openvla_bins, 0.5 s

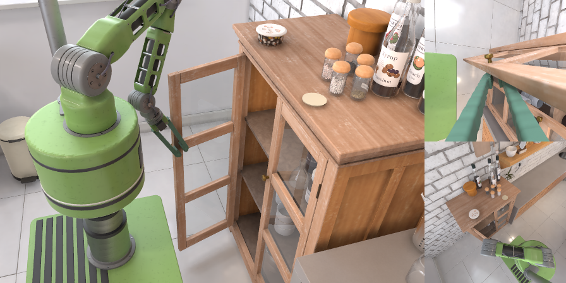R -135 32 1677, 38 56 74, 78 -62 7, 14. Camera 1898, 2 -78 -62

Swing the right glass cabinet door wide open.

85 67 174 128 145 135 25
